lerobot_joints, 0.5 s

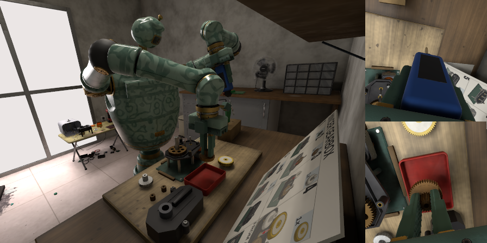R joints 117 7 -123 71 143 -82 155, 556 -55 129, -1 0 -100, 98 20 -1, 14. L joints 132 44 -93 119 142 -117 35, 433 180 320, 30 6 -95, 93 19 30, 42. Torso joints 312. Base. Camera 893 -401 390, -76 57 -31, 62 79 -6
{"right_j1.pos": 117.0, "right_j2.pos": 7.3, "right_j3.pos": -123.5, "right_j4.pos": 71.5, "right_j5.pos": 143.4, "right_j6.pos": -82.2, "right_j7.pos": 154.6, "right_grip.pos": 12, "left_j1.pos": 131.6, "left_j2.pos": 43.7, "left_j3.pos": -93.3, "left_j4.pos": 118.7, "left_j5.pos": 142.1, "left_j6.pos": -116.6, "left_j7.pos": 34.8, "left_grip.pos": 38, "t1.pos": 312.2, "forward.pos": 0.0, "left.pos": 0.0, "turn_left.pos": 0.0}

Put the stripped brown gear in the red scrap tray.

{"right_j1.pos": 113.5, "right_j2.pos": 8.1, "right_j3.pos": -124.4, "right_j4.pos": 71.3, "right_j5.pos": 139.5, "right_j6.pos": -79.0, "right_j7.pos": 153.3, "right_grip.pos": 0, "left_j1.pos": 131.7, "left_j2.pos": 43.7, "left_j3.pos": -93.3, "left_j4.pos": 118.6, "left_j5.pos": 142.3, "left_j6.pos": -116.8, "left_j7.pos": 34.8, "left_grip.pos": 29, "t1.pos": 312.3, "forward.pos": 0.0, "left.pos": 0.0, "turn_left.pos": 0.0}
